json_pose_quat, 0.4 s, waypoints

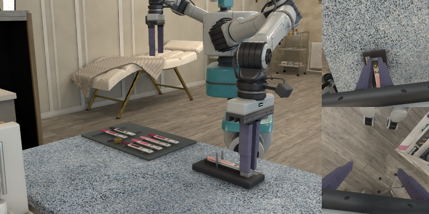R 372 -20 234, 0 0 -100, 0 100 0, 128. L -63 761 43, 1 0 -100, 50 87 0, 16. Camera -80 1610 387, 25 -94 -23, -97 -26 -1
{"right": {"position": [0.372, -0.020, 0.234], "rotation": [0.000, 0.000, 1.000, 0.000], "gripper": 0.128}, "left": {"position": [-0.063, 0.761, 0.043], "rotation": [0.002, 0.257, 0.966, 0.001], "gripper": 0.016}}

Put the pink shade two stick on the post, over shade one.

{"left": {"rotation": [0.003, 0.257, 0.966, 0.002], "gripper": 0.031}}
